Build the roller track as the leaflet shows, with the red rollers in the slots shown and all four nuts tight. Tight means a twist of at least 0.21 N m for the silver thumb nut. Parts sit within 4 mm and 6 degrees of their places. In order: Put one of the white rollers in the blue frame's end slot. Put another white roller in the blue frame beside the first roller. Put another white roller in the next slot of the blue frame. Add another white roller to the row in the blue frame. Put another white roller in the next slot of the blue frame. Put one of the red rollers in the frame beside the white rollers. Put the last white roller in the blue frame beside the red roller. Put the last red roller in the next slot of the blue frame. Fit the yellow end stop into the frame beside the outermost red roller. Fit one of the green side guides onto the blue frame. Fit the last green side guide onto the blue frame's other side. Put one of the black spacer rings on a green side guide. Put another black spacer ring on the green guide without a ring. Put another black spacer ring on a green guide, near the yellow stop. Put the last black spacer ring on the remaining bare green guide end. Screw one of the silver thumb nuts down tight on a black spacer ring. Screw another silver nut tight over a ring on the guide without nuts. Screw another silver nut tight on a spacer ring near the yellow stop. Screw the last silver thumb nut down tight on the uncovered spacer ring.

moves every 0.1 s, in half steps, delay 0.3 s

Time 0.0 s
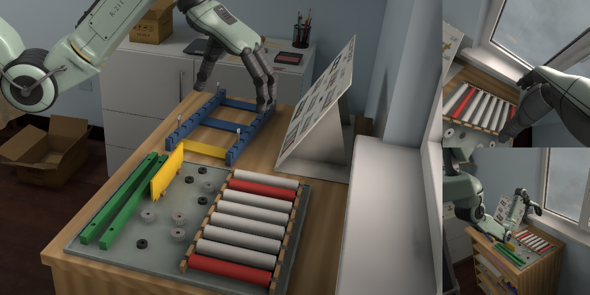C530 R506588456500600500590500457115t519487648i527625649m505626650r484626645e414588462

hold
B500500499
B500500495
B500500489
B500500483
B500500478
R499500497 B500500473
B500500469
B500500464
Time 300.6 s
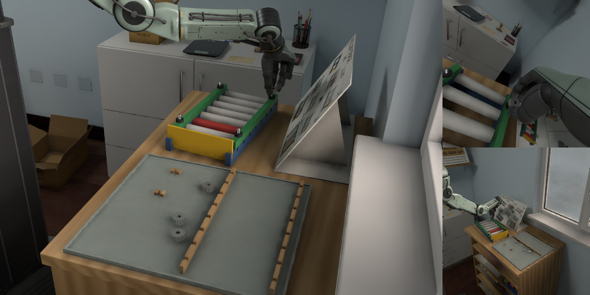C530 R543642596501600503550497587020t519536649i531575650m508576649r487552567e447576555

R500508500500516500500
R501502498500530500500
R500502500500536500500
R500502500500534500500t502514496i498492497m500493497
R500502500500520500500t501505499i499497499m500498499
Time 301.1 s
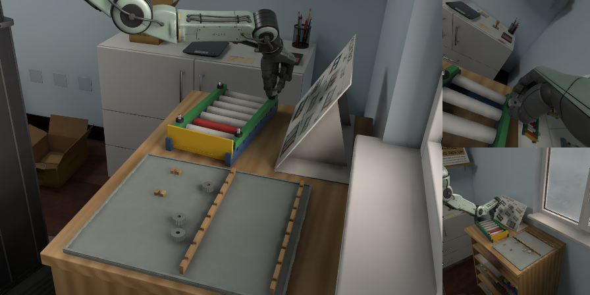C530 R543644597501600503562497578020t519536648i531575650m508576650r487552567e443580556

Rt500499500i500501500m500501500
R501502498500502500500
Ri500501500m500501500
Rt500499500i500501500m500501500
R499500502t500497500i500503500m500503500
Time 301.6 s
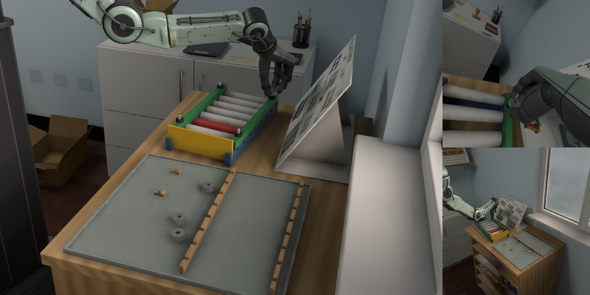C530 R543644597501600503572497570024t519534649i531577650m508577650r487552567e439584557

R499500502t500497500i500503500
Ri500503500r500499501
Ri500501500r500498506
R504500497t501500500r500496508
R520504481497500501500r500497508
R537506469494500504500t501502500i500498500m500499500r500499507
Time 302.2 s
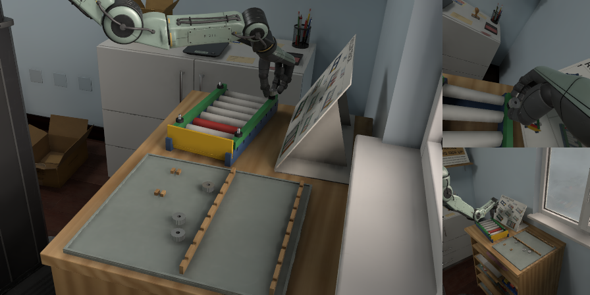C530 R543644597501600503572497570030t519532649i531581650m508580650r487551569e439584557

R532502497t500504499
R512500535t500501500
R483500550r500500501
R460498547
R446502534t509505500
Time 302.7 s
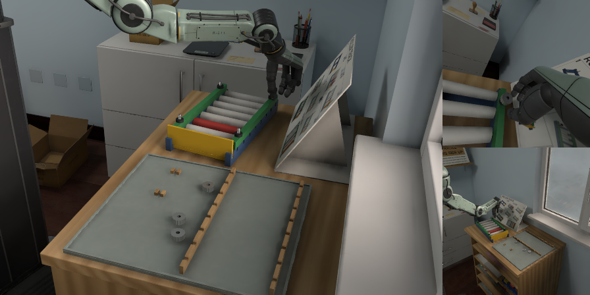C530 R549645596499600500572501570028t518533648i531579650m508580650r487548579e446576558

R446500516t515511500
R465500486t509511499
R487502458t501502500
R515500445t498499500
R536502442t497498500m500494499
